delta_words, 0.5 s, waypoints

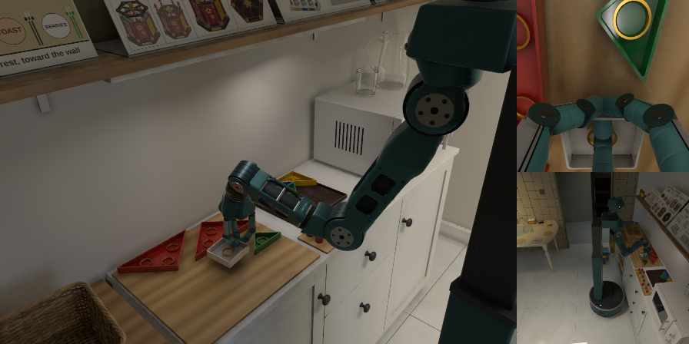R -85 712 937, -2 100 -3, 39 -2 -92, 0, tips 0 -7 151, 6 3 151, -11 6 152. Base. Camera 1568, -2 47 88, 100 4 0

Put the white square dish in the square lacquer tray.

R right 86 up 41 away 104 cw 16 open 17t500519488i476486481m526485481 B500500500
